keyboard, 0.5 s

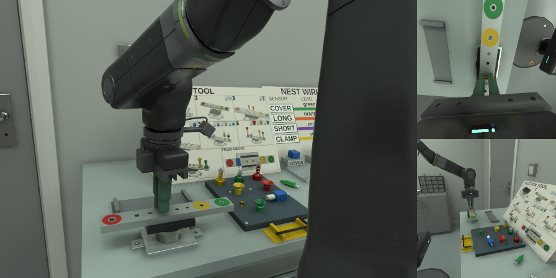R -70 279 472, 0 100 1, 55 1 -84, 8. Base. Camera 364, 2 29 96, 100 -7 0

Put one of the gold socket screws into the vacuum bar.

> s1 e64 x8
